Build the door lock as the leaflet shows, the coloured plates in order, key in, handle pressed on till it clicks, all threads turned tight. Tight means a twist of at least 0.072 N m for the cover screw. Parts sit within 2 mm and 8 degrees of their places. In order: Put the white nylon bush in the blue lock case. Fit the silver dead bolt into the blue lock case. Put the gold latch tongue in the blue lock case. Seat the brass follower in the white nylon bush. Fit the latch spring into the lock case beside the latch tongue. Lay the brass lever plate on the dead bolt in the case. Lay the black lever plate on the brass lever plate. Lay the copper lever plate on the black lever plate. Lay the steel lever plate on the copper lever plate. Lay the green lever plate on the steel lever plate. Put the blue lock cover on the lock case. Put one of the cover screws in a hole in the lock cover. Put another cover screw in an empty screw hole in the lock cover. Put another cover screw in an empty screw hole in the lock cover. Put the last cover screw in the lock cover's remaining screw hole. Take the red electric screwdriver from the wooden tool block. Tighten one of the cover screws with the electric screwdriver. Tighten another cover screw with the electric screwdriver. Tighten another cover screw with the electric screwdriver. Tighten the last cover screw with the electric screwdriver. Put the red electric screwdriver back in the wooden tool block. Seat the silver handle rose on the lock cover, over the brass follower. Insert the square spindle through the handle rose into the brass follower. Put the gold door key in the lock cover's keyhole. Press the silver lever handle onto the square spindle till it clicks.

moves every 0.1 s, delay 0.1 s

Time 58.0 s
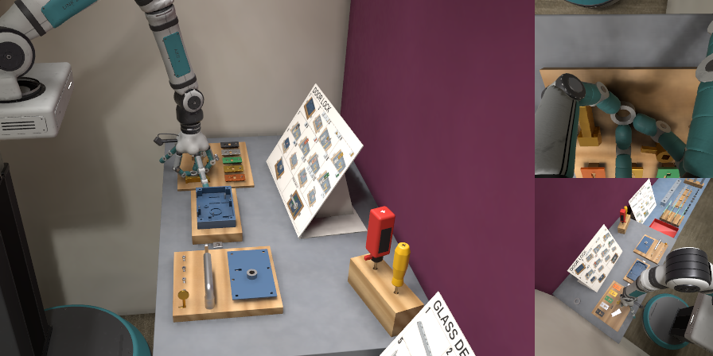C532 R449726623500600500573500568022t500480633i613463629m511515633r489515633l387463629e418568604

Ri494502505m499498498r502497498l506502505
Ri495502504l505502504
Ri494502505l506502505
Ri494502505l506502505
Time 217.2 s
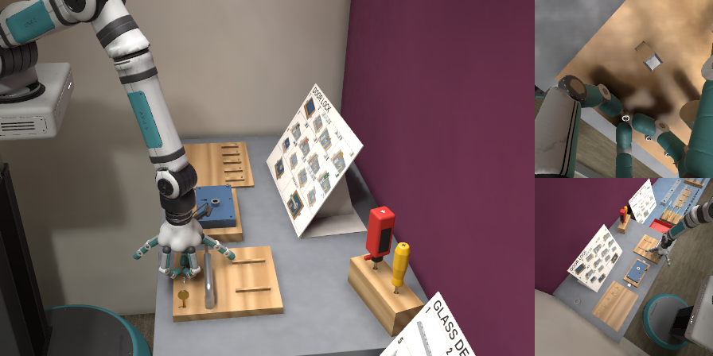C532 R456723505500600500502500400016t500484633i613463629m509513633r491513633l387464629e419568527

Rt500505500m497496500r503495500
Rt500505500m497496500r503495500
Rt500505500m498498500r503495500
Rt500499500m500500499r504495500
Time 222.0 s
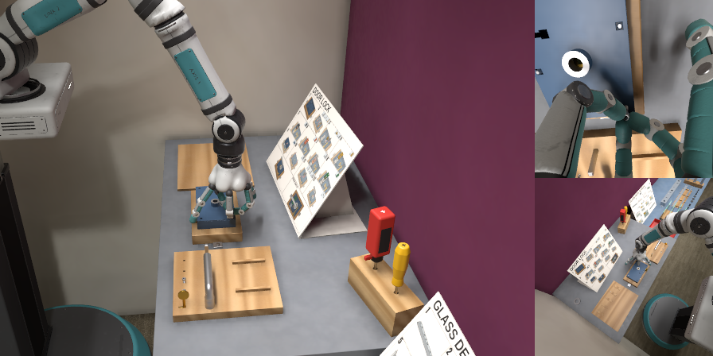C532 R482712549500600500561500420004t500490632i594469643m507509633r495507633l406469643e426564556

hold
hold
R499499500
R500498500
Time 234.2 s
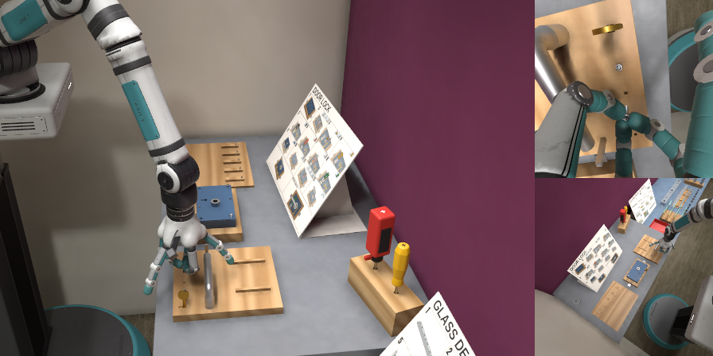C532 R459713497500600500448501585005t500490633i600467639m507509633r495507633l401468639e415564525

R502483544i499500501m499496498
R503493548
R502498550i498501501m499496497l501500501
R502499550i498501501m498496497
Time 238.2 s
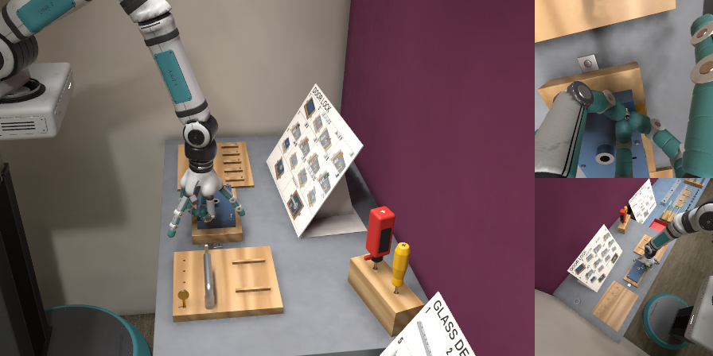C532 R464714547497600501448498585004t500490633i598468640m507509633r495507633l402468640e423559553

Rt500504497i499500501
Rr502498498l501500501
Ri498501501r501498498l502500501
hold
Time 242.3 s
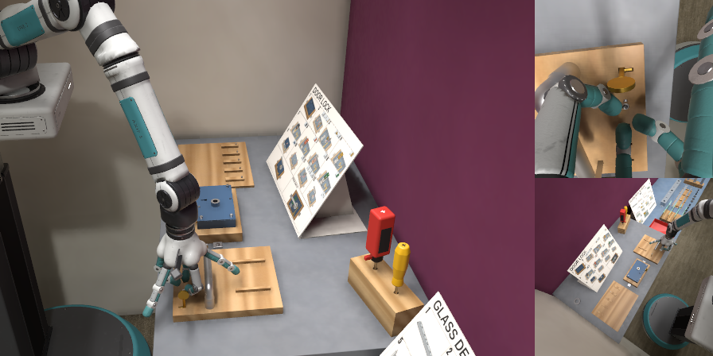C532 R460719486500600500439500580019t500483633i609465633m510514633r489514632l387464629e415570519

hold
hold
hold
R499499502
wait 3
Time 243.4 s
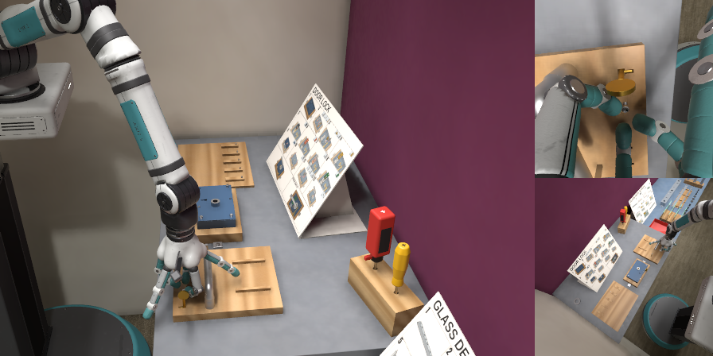C532 R460721486500600500439500580019t500483633i609465633m510514633r489514632l387464629e416572518

R499504500
hold
hold
R499499501
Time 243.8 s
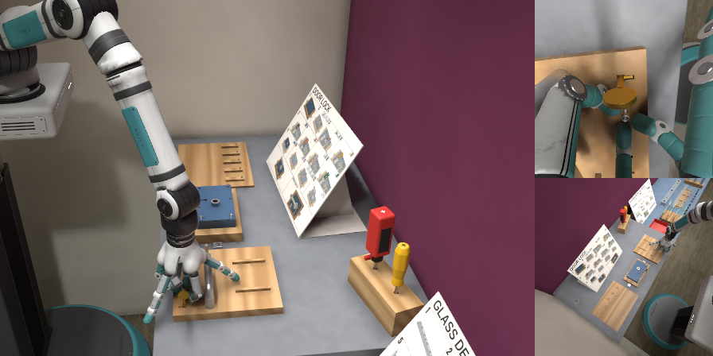C532 R460723486500600500439500580019t500483633i609465633m510514633r489514632l387464629e416574518

Rt500502500m499499500r501499500
Rt500505500m497496500r503496500
R500499501t500505500
Rt500505500m497496500r503496500
Rt500505500m497496500r503496500
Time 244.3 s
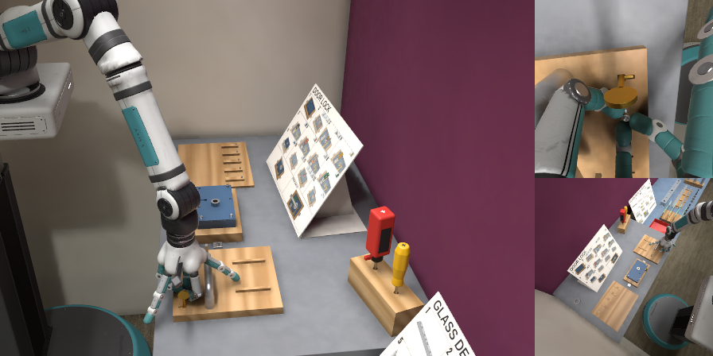C532 R460723486500600500439500580010t500488633i609465633m508511633r492511633l387464629e417574518

Rt500505500m498498500r503496500
Rt500500499m500500499r503496499
Rt500501499m499498498r501499499
Rt500504497i503499497m498496497r501499498l501500501
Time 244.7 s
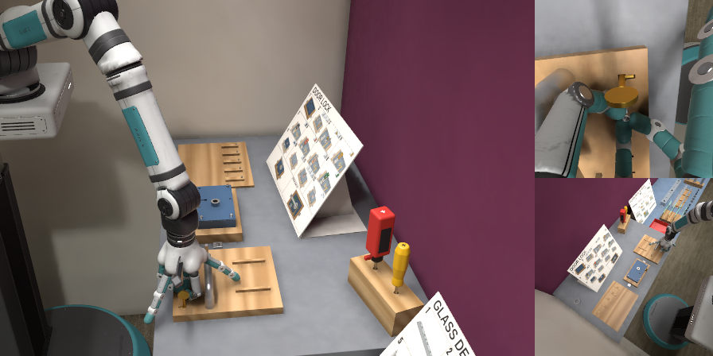C532 R460723486500600500439500580006t500489633i609465633m507511634r494508633l387464629e417574518

Ri500500499l504501503
Ri499500501l505501504
Ri499500501l505501504
Ri499500500l504501503
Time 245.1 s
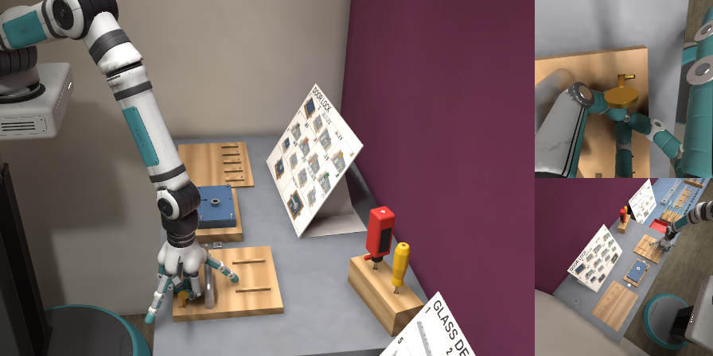C532 R460723486500600500439500580005t500491633i606465635m507510633r494508633l391465632e417574518

Ri499500501l504501503
R499497501i499501501r502498499l504502503
R499494501i496502503l503501503
R499491501i498501502m497496497l503501503
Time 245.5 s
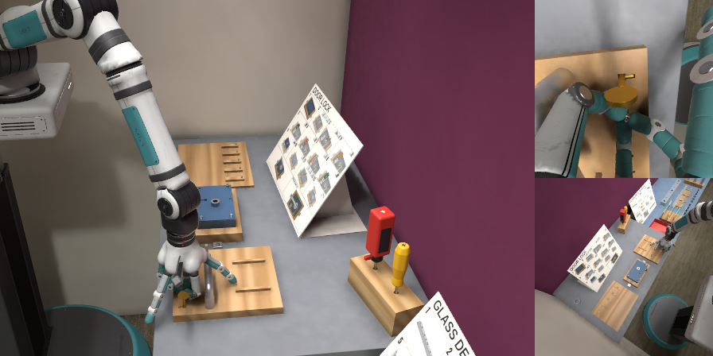C532 R460723486500600500439500580005t500491633i606466636m507510634r494508633l396466636e417574518

R499487501i498500501r501498498l504501503
R499477503i498500501l506502504
R498468508i499500501
R498468525i497501502l504501502
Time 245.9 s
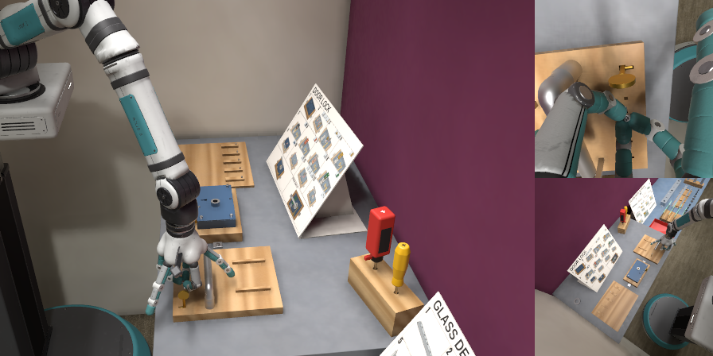C532 R460716487500600500439500580005t500491633i602467638m507510633r494507632l400468639e415569519

R497475543i498501501m498496498r501499499l501500501
R497486553i501500499
R497495556i500500499l499500499
R497499557i499501501m498495497
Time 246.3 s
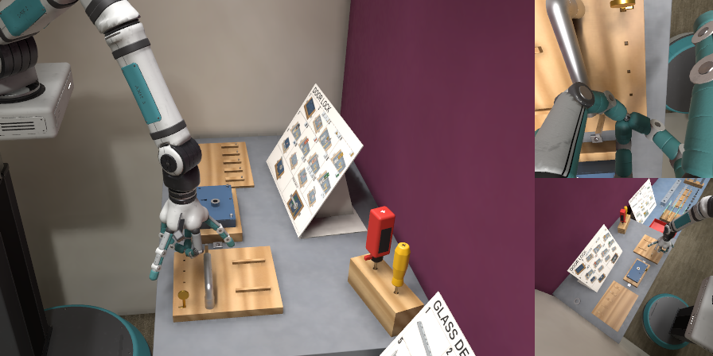C532 R460707505500600499439501580005t500491633i601467639m507510634r494507632l402468641e413558529

R497499556501499500500
R496499556
R496499557501500500500
R496499557
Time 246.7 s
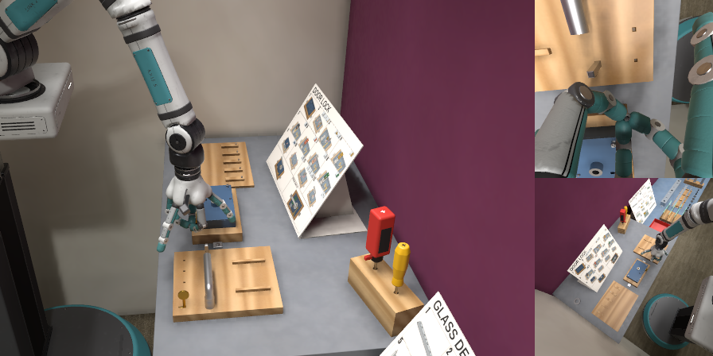C532 R460707529500600500439500579005t500491633i600468640m507510634r494507632l402468640e415554542

R497499557m498495496l500500501
R497499556t500504497i499500500l501500501
R497500556m497495496l503501502
R497500556i498500501l504501502
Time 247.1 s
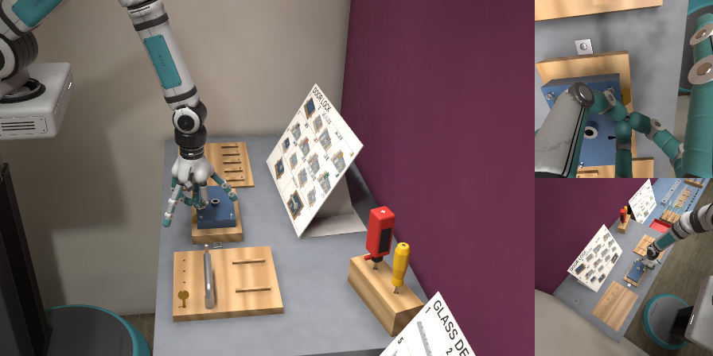C532 R459707553500600500439500579005t500491633i598468640m507510634r494507632l402468640e417552556

R497499555i496501502
R497500550
R497502543l502501501
R498507532
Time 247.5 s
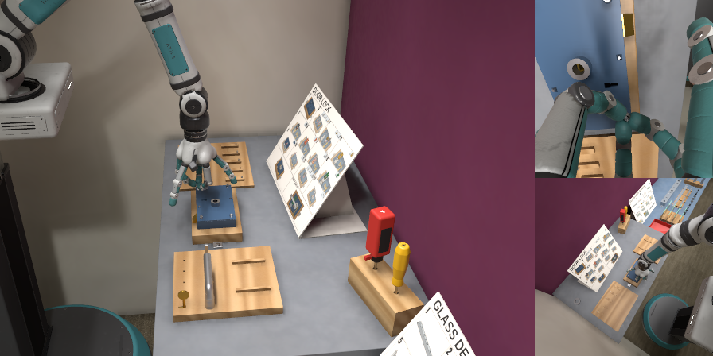C532 R459707576500600499439500579005t500491633i595469642m507510634r494507632l405469642e417551570

R499511521
R499508510
hold
hold
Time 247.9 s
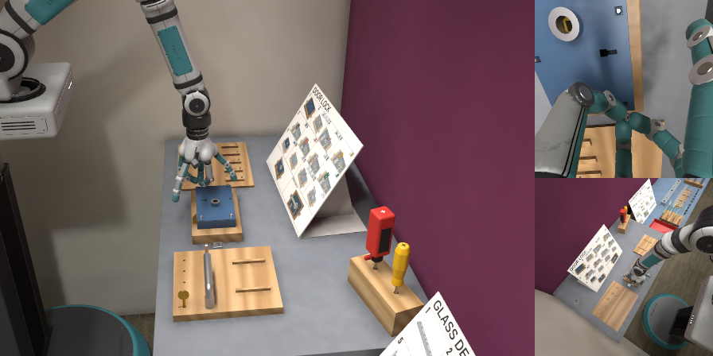C532 R459711584500600500439500579005t500491633i594469642m507510634r494507632l406470643e419554577

hold
hold
hold
R500499498
R500500497
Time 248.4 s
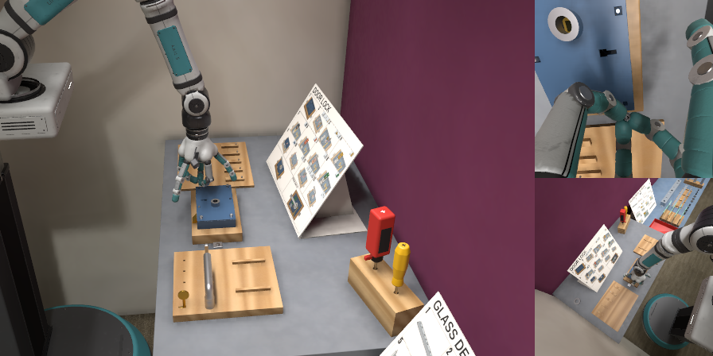C532 R459711584500600500439500579005t500491633i594469642m507510634r494507632l406470643e419554577

hold
R499499499
hold
hold
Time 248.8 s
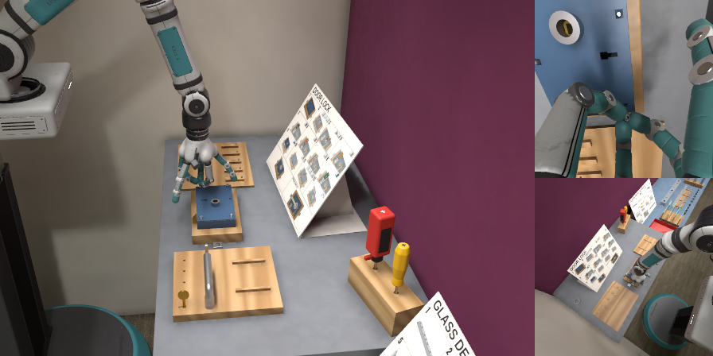C532 R459711583500600500439500579005t500491633i594469642m507510634r494507632l406470643e419555576

R499500499500500501500
R499501499
R499502499500500501500
hold
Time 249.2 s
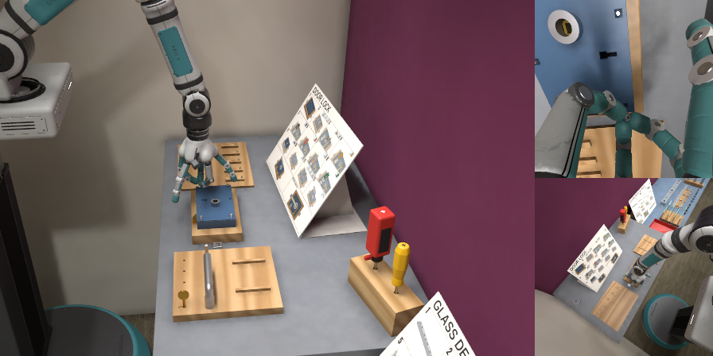C532 R459711583499600500439499579005t500491633i594469642m507510634r494507632l406470643e419555577

R499502500i499500501m497494496r501500500
R499503499
R499502499
hold
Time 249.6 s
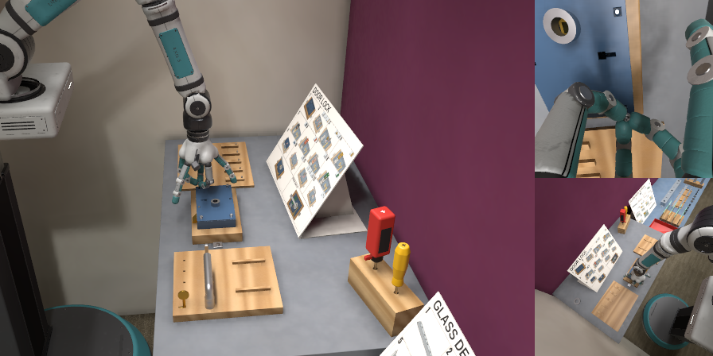C532 R459712584499600500439499579005t500491633i594469643m507510634r494508633l406470643e420556577

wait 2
R499500499
R499501499
hold
R500500499
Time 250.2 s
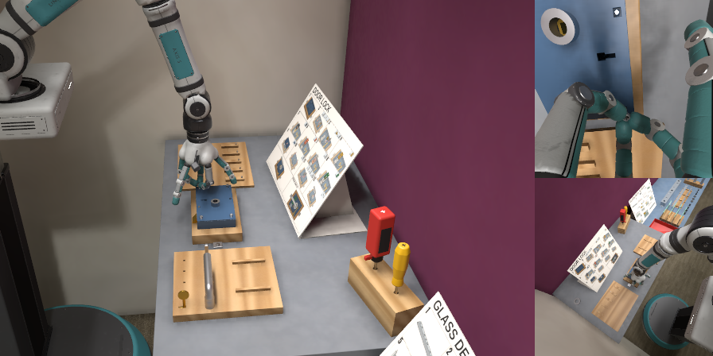C532 R459713583499600500439499579005t500491633i594469643m507510634r494508633l406470643e420556577

hold
hold
hold
R499501500
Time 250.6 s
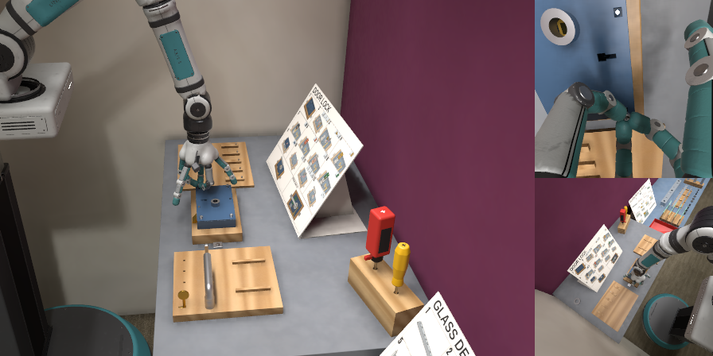C532 R459713583498600500439499579005t500491633i594469643m507510634r494508633l406470643e421557577

R499502500
hold
R500500499
hold
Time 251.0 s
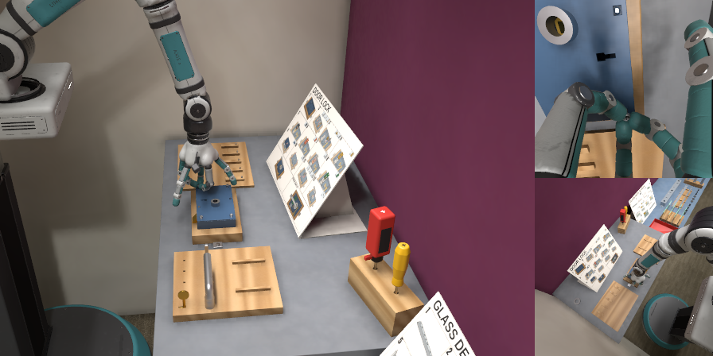C532 R459714584498600500439499579005t500491633i594469643m507510634r494508633l406470643e421557577

R499500499
hold
hold
Rt500503498m498495497r500499500
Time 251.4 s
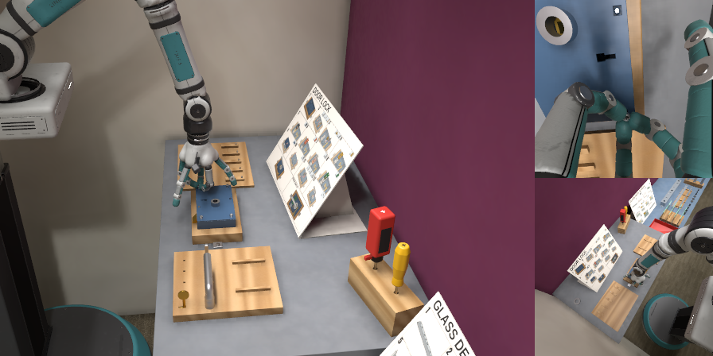C532 R459714584499600500439499579005t500491633i594469643m507510634r494508633l406470643e421557577

Rt500501499m499498499
Rt500499500m500501500r500501500
hold
Rt500499500m501501500r499501500
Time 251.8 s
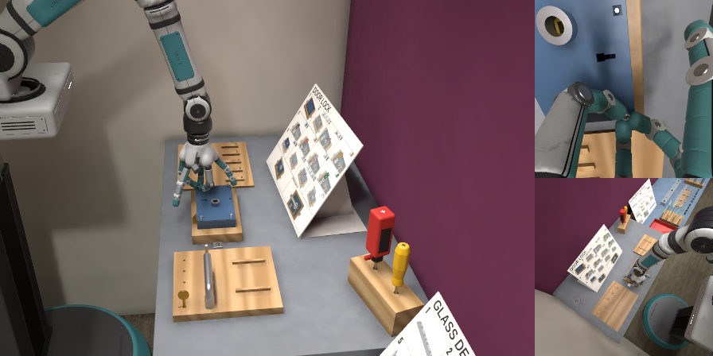C532 R459714584499600500439499579006t500490633i594469643m507511634r494508633l406470643e421557577

Rm501501499r499501499
Rt500497499m502502499r498503499
Rt500495500i506498496m502503499r497504500l494498496
Rt500495499i512496492m501501499l488496492
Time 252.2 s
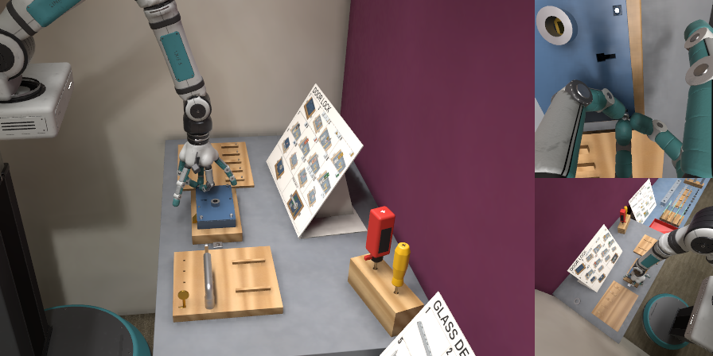C532 R459714584499600500439499579011t500487633i594469643m509512633r492510632l406470643e421557577

Rt500497500i513496491l486495490
R500497499t500499500i512496491l488496492
R499488499i508497493l492497494
R499478499i506498495l495499496
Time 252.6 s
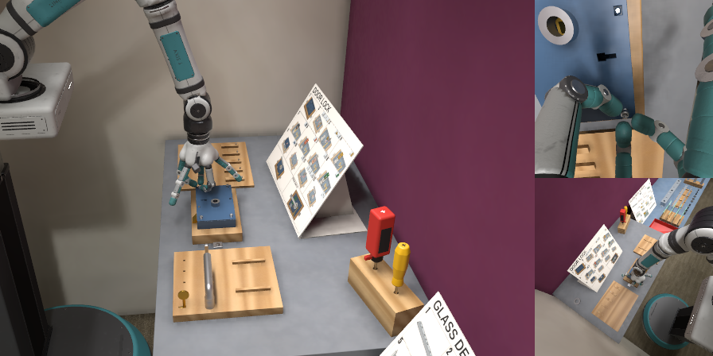C532 R459714584499600500439499579016t500484633i608465633m509513633r490513633l390464632e421557577

R499475499
R499479499l497499497
R499488499
hold
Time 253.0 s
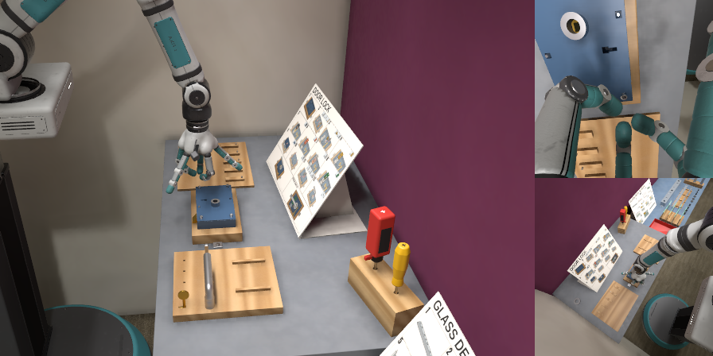C532 R459704584499600500439499579017t500484633i613463629m509513633r490513633l389464631e416551576

hold
hold
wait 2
R499499500 B501499500
R498499501 B501498500
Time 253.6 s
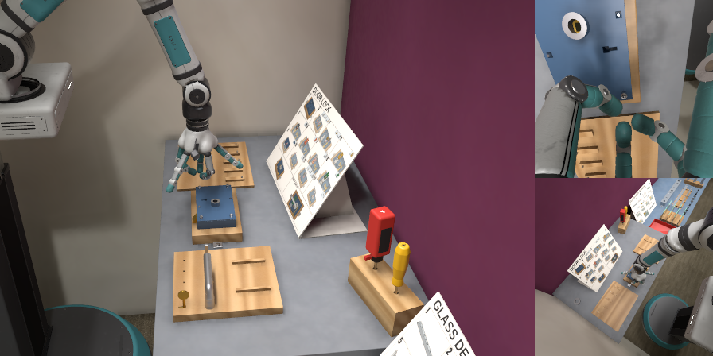C532 R459704584499600500439499579017t500484633i613463629m509513633r490513633l388464630e415550576

R497499502 B501497500
R496500502 B502496500
R496499503 B502495500
R496499504 B502494500
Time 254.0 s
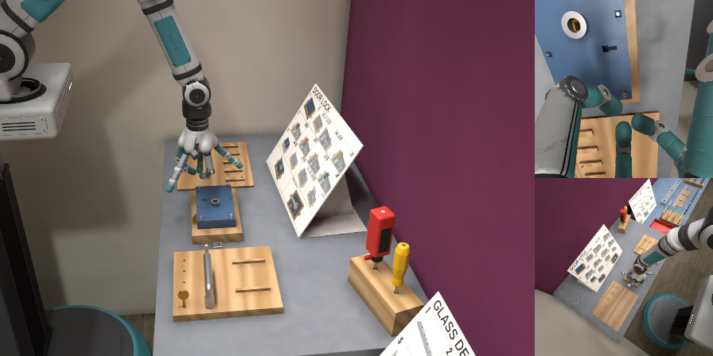C532 R458704584499600500439499579017t500484633i613463629m509513633r490513633l388464630e416550576

R495499505 B503493500
R495499506 B504492500
R495500506 B504492499
R494499507 B504491499
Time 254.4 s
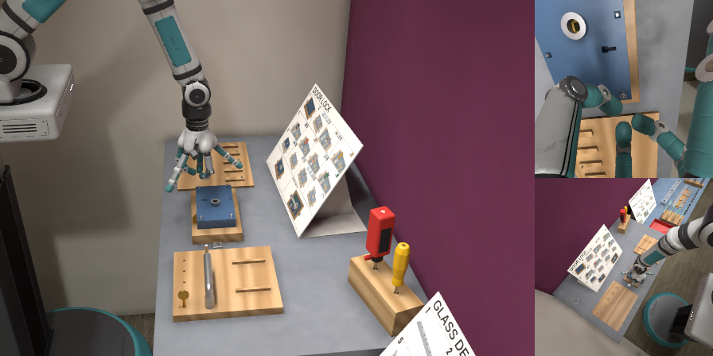C532 R459704584499600500439499579017t500484633i613463629m509513633r490513633l388464630e417549575

R493499508 B504490500
R493499508 B504490500
R492499508 B505489500
R492499509 B506488500
